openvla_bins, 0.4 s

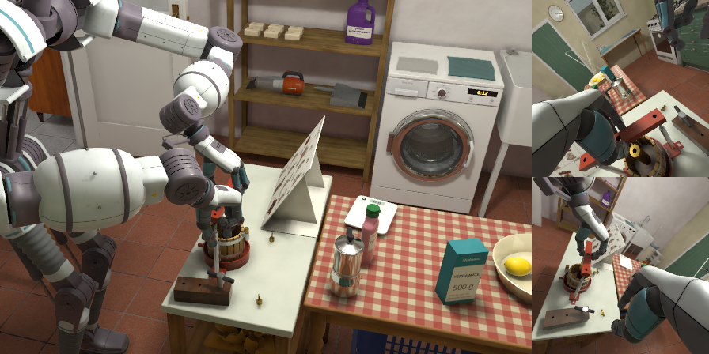R -103 133 1232, -2 84 54, 68 -38 63, 12, tips 21 35 153, 23 81 155, 8 54 93. L -111 50 1485, 1 85 53, -97 -12 21, 23, tips 21 -35 153, 30 -78 155, 6 -79 155. Base. Camera 1061, 2 -84 -54

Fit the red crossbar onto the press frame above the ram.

128 128 128 128 128 128 27 128 128 128 128 128 128 128 128 128 128 134 131 131 128 129 17 128 128 128 128 128 128 128 128 128 128 128 128
